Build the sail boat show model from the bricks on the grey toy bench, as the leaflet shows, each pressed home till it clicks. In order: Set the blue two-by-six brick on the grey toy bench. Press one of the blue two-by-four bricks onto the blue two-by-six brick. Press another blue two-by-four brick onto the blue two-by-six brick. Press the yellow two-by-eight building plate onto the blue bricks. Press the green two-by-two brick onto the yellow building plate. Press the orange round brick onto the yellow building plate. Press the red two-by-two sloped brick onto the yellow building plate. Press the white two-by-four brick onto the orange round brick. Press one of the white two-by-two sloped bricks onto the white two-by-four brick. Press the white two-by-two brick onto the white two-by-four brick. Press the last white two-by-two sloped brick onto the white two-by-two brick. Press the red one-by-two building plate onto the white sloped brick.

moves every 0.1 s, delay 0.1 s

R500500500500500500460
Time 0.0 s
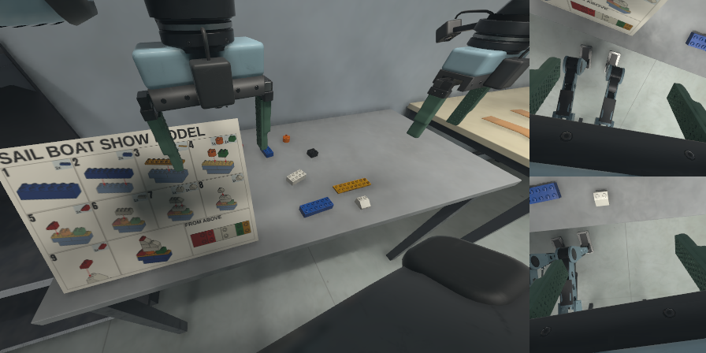C544 R586549329500600500593500538110e636514273 L487543301499600500592501539110e425503258 E477545

R496505500500496500460
R489512500500490500460
R480520500500482500460
R470526500500475500470
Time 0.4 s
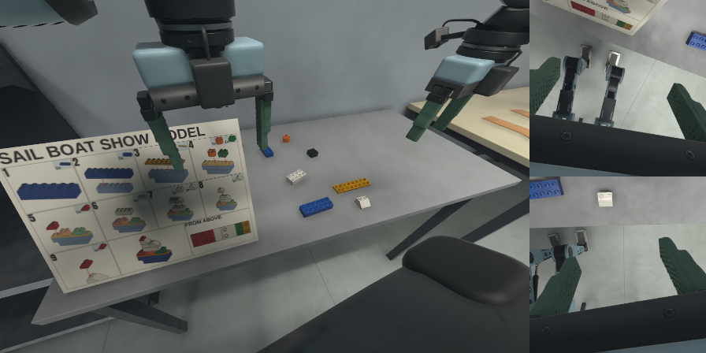C544 R582554329500600500586500552066e634514275 L487543301499600500592501539110e425503258 E477545

R462530501500470500500
R457533500500465500500
R454536500500463500500
R455538500500463501500
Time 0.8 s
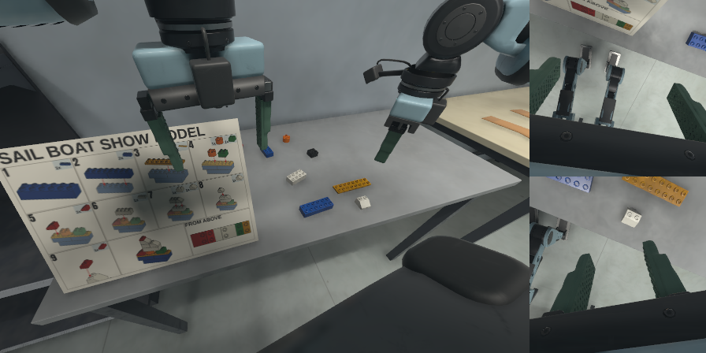C544 R566566329501600500555500583050e629510281 L487543301499600500592501539110e425503258 E477545

R459542500500463501500
R464546501500462501500
R472546501500465501500
R480544500501469501500
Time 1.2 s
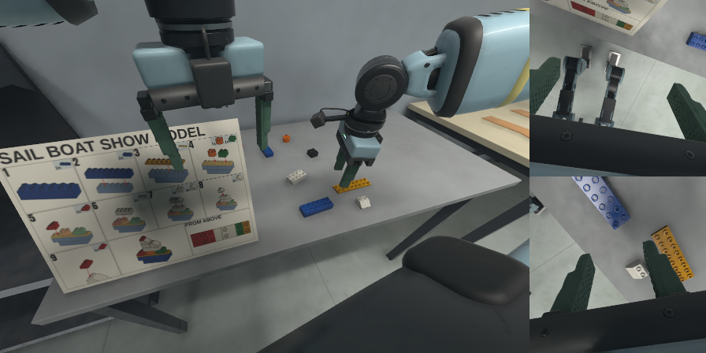C544 R548588329501600499496501600050e613507297 L487543301499600500592501539110e425503258 E477545

R487537500501475501500
R493528500500481501500
R496518501500489501500
R499509501501496500500
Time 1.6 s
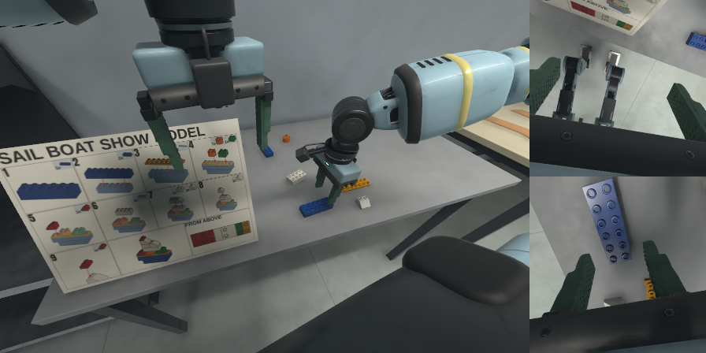C544 R544601329500600499467501595050e608511303 L487543301499600500592501539110e425503258 E477545

R500504500501499500500
hold
hold
R499501500
R496504498
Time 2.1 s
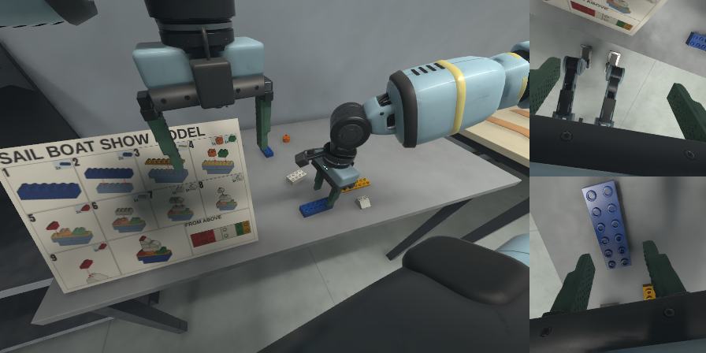C544 R544602329500600500466500594050e608512303 L487543301499600500592501539110e425503258 E477545

R493508495
R492516493
R492521494
R495520497
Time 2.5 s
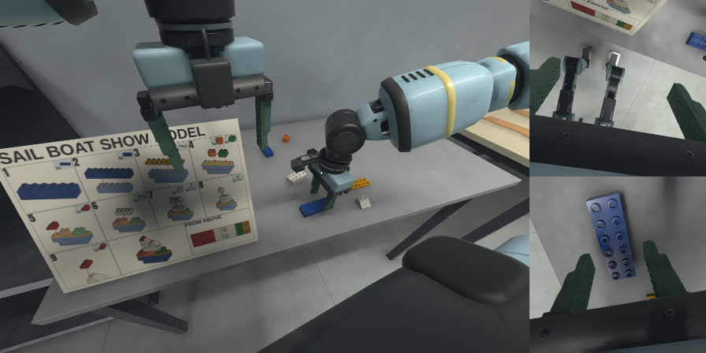C544 R541607326500600500467500594050e603513306 L487543301499600500592501539110e425503258 E477545

R499515499
R501509500
R500505500
hold
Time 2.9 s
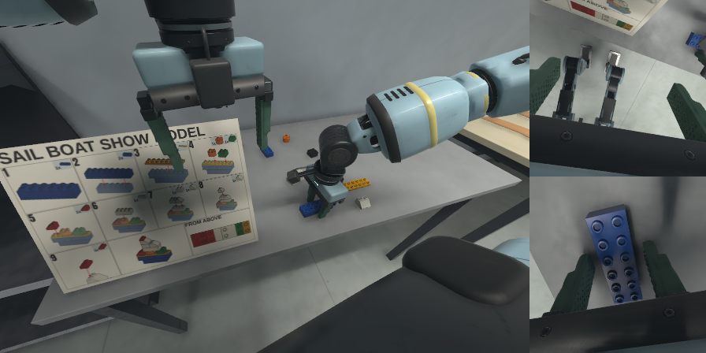C544 R541613326500600500466500594050e601514308 L487543301499600500592501539110e425503258 E477545

hold
R500500501500500500460
R500500501500500500460
R500500500500500500460
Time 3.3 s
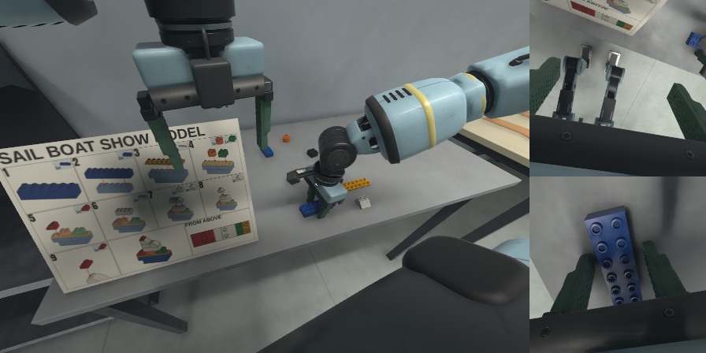C544 R541613326500600500467500594037e601514308 L487543301499600500592501539110e425503258 E477545

R500500499500500500469
hold
hold
hold
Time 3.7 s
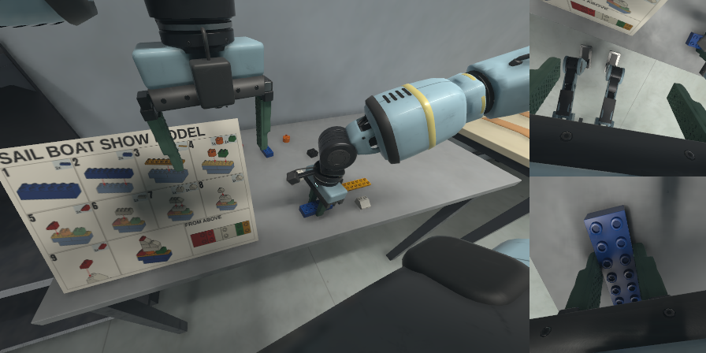C544 R540613326500600500467500594031e601514308 L487543301499600500592501539110e425503258 E477545

R500492500
R499484501
R490480504
R480480508
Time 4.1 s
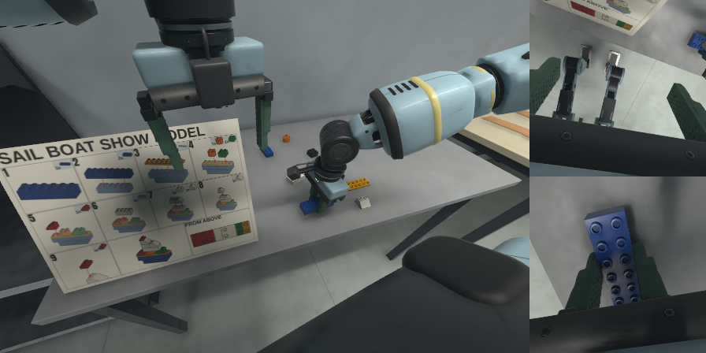C544 R539607327500600500467500594031e601512307 L487543301499600500592501539110e425503258 E477545

R472485511e479496508
R470491511e480507512
R475495509e486511511
R482496507e491510508
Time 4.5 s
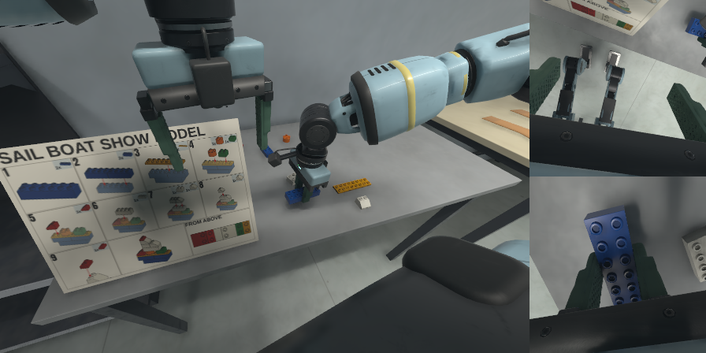C544 R527602331501600500467500594031e593513311 L487543301499600500592501539110e425503258 E477545

R490497504e495507505
R495499502
hold
hold
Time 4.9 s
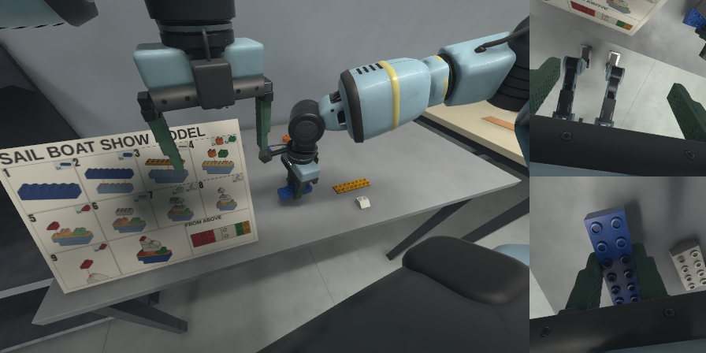C544 R524602333500600500467500594031e591515313 L487543301499600500592501539110e425503258 E477545

hold
R500498500 L500498500e500503502
R500492500e498489497 L500492499e499506506
R500485500e497479496 L501485499e500505508
R500478500e497474495 L500479500e502499507
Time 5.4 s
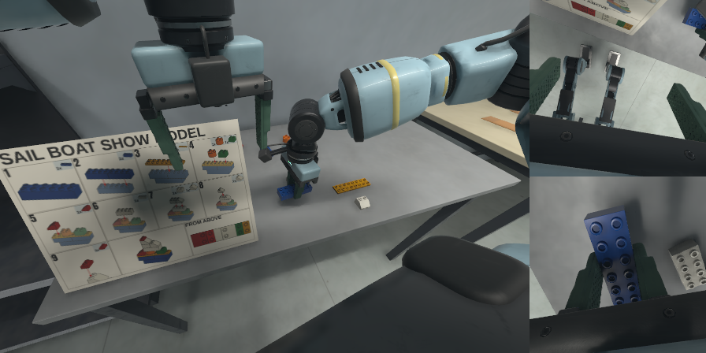C544 R524601333500600500467500594031e590512312 L486542301499600500592501539110e425506261 E477545

R500474501e499473494 L500475500e504495506
R499474501500500501500e499474495 L501475499501500500500e505492504
R500478500e499476496 L501478500e504490502
R500480499e499478497 L500480500e504489502
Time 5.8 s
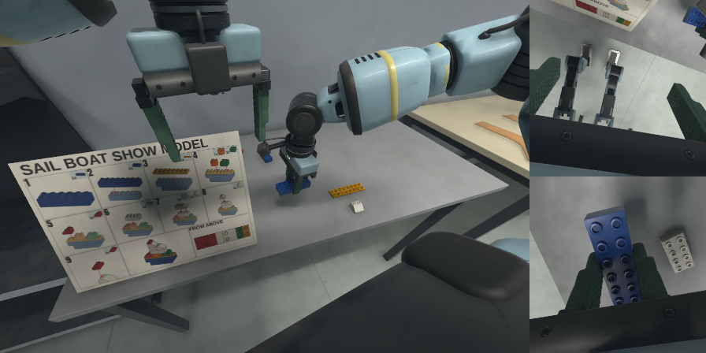C544 R523599336499600501467499594031e589510312 L486540303499600501592500539110e425512265 E477545

R500480500e498478497 L500481500e504488501
R500480501501500500500e498478497 L500481500e504487500
R500481500e498479497 L500481499500500501500e504487500
R500480500e498479497 L500480500e504487500
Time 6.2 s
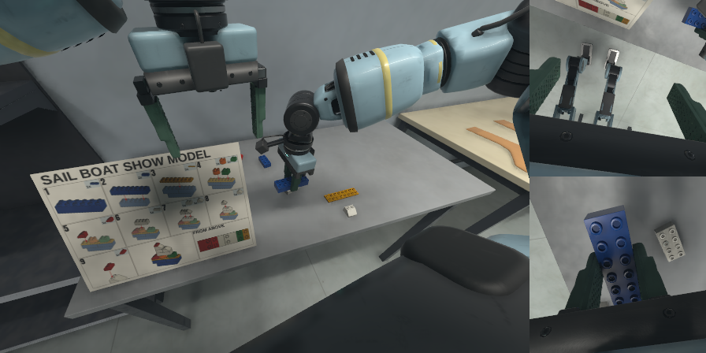C544 R522599338499600501467498594031e587509313 L484540306499600501592500539110e426516267 E477545

R500479500e498478497 L500480500e505488500
R500481499e497478497 L500481500e504488499
R500486499499500500500e495479498 L500486501e503489498
Re495488499 L499494501499500499500e502493497
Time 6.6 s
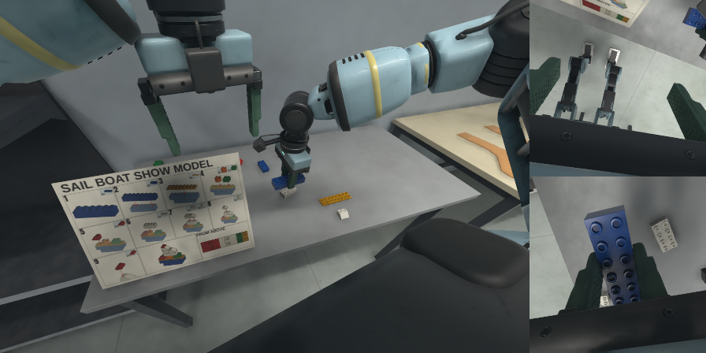C544 R520602343499600501467499594031e584511316 L483543310499600501592501539110e426521271 E477545

R500501500499500499500 L499501501e500498500
L499503501499500500500e500503501
R500498500
hold
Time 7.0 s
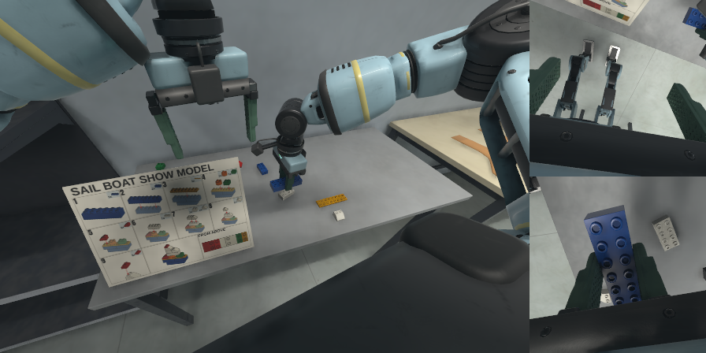C544 R520605344500600500467500594031e582513318 L482546312499600499592501539110e425524273 E477545

hold
B502500499
B509497497
B521494494
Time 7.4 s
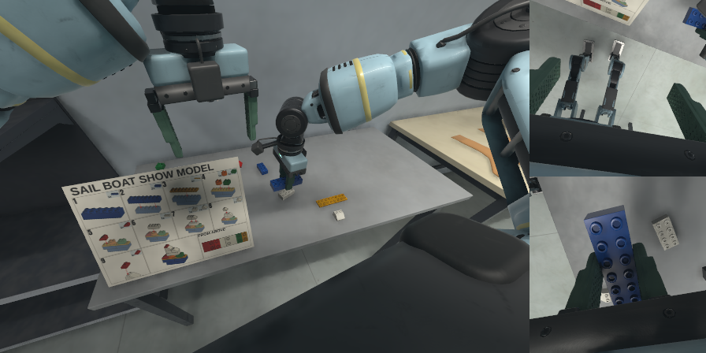C544 R520604344500600500467500594031e582513319 L482545312499600500592501539110e425524274 E477545

B534491490
B544488487
B552485485
B557483483
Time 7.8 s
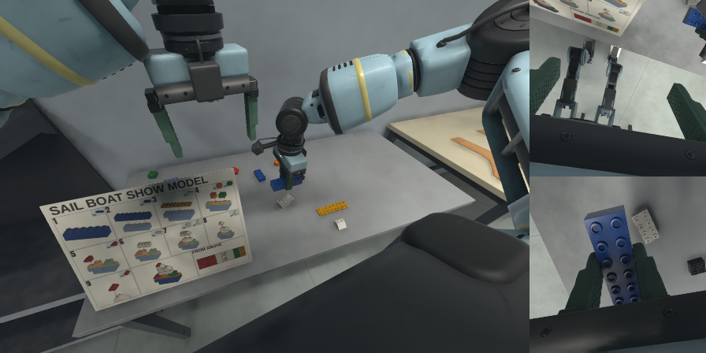C544 R520604344500600500467500594031e583513321 L482545312499600500592501539110e425524277 E477545

L501499501 B559482482
B559483482
B557484483
B551485485
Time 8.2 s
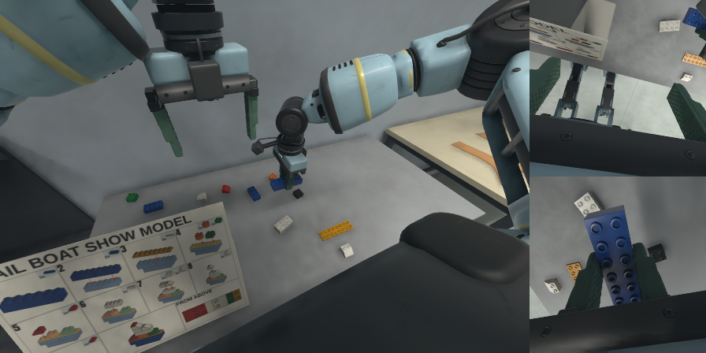C544 R520605344500600500467500594031e583513320 L482545312499600500592501539110e425524276 E477545

B543487487
B533491490
B522494493
B510497497
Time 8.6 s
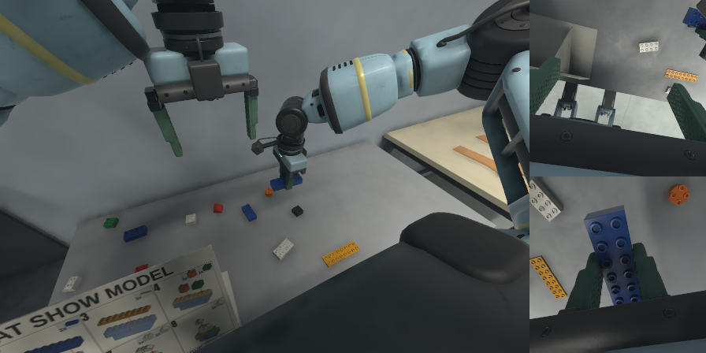C545 R520605343500600500467500594031e582513318 L482545312499600499592501539110e425524273 E477545

hold
hold
hold
hold
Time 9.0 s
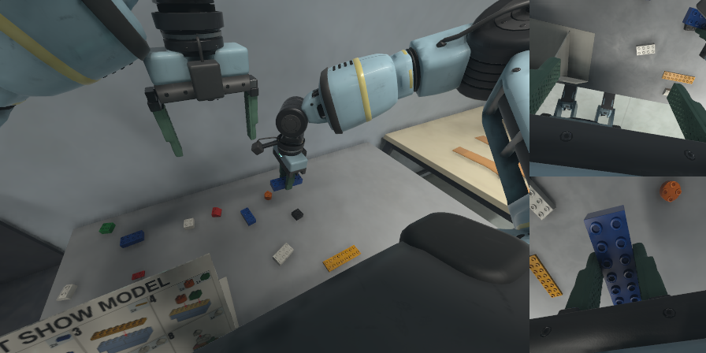C544 R520604344500600500467500594031e582513318 L482545312499600500592501539110e425524273 E477545

hold
hold
hold
E501501
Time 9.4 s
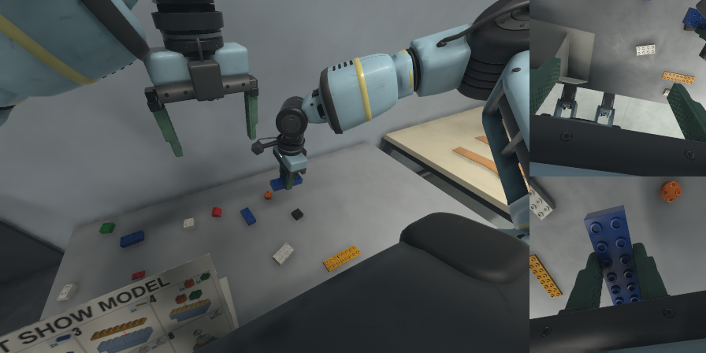C544 R520604344500600500467500594031e582513318 L482545312499600500592501539110e425524273 E477545

E514510
E539527
E564544
E573551
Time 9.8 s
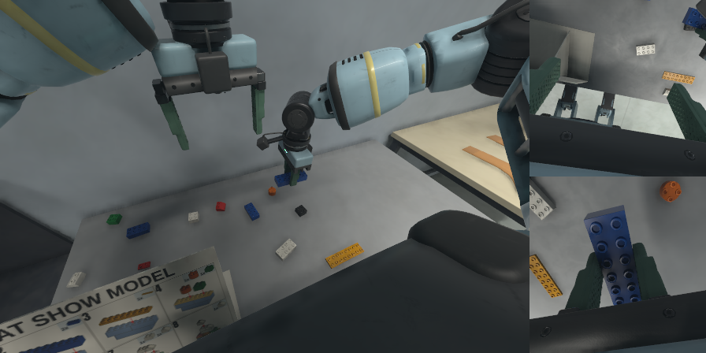C548 R530603342500600500475500597031e590512311 L489544314499600500595501531110e430523280 E482548

E558541
hold
hold
hold
